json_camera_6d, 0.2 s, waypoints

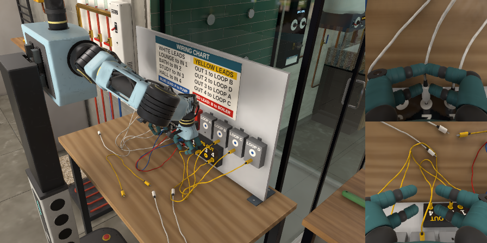R 18 121 1183, 2 86 51, -62 -39 68, 25, tips 19 -20 109, 19 21 109, -19 20 109, -19 -20 109. L -129 71 1566, 1 87 49, -60 -39 70, 0, tips 19 4 109, 19 -6 108, -19 -12 107, -19 11 107. Base. Camera 884, 1 -87 -49
{"right": {"position": [0.018, 0.121, 1.183], "rotation": [-0.783, 0.331, -0.526, -0.621, -0.391, 0.679], "gripper": 0.025, "thumb": [0.019, -0.020, 0.109], "index": [0.019, 0.021, 0.109], "middle": [-0.019, 0.020, 0.109], "ring": [-0.019, -0.020, 0.109]}, "left": {"position": [-0.129, 0.071, 1.566], "rotation": [-0.802, 0.297, -0.518, -0.597, -0.390, 0.701], "gripper": 0.000, "thumb": [0.019, 0.004, 0.109], "index": [0.019, -0.006, 0.108], "middle": [-0.019, -0.012, 0.107], "ring": [-0.019, 0.011, 0.107]}, "base": [0.000, 0.000, 0.000]}

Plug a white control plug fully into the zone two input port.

{"right": {"position": [0.018, 0.121, 1.183], "rotation": [-0.783, 0.331, -0.526, -0.621, -0.391, 0.679], "gripper": 0.025, "thumb": [0.019, -0.020, 0.109], "index": [0.019, 0.021, 0.109], "middle": [-0.019, 0.020, 0.109], "ring": [-0.019, -0.020, 0.109]}, "left": {"position": [-0.124, 0.068, 1.569], "rotation": [-0.803, 0.298, -0.516, -0.596, -0.391, 0.701], "gripper": 0.000, "thumb": [0.019, -0.008, 0.097], "index": [0.019, 0.012, 0.090], "middle": [-0.019, 0.006, 0.092], "ring": [-0.019, -0.007, 0.092]}, "base": [0.000, 0.000, 0.000]}
